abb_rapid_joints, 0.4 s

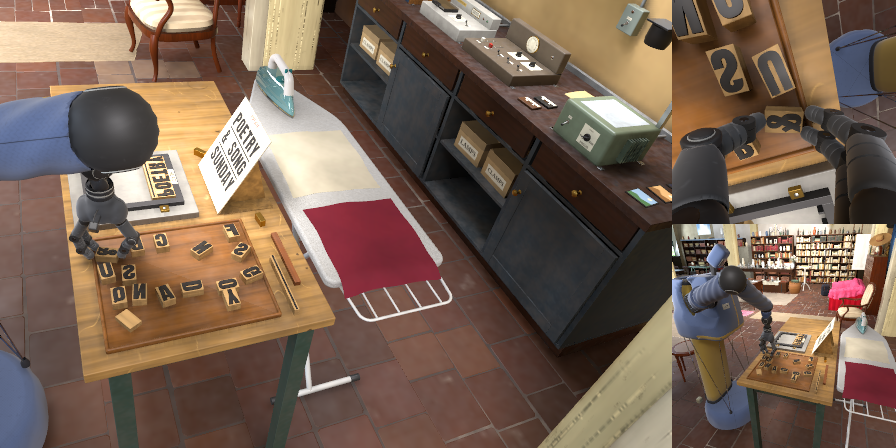R joints 115 29 -126 135 -58 0 30, 523 -118 896, 0 0 -100, -93 36 1, 48, tips 0 -35 176, 15 37 178, -15 34 178. Torso joints 679. Base. Camera 506 -1172 1917, 40 65 -64, 91 -38 18
MoveAbsJ [115.0,28.9,-126.2,134.8,-58.4,0.1,30.0], vmax, fine, tool0;
g_MoveTo 48.0;
Set_thumb [0.0,-35.1,176.0];
Set_index [15.2,36.8,178.0];
Set_middle [-15.2,34.0,177.6];
Set_torso [679.0];
Set_base [0.0,0.0,0.0];

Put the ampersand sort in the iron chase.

MoveAbsJ [116.9,29.2,-124.8,135.3,-59.3,2.5,30.7], vmax, fine, tool0;
g_MoveTo 31.5;
Set_thumb [0.0,-26.3,174.0];
Set_index [15.2,26.8,176.0];
Set_middle [-15.2,26.3,176.7];
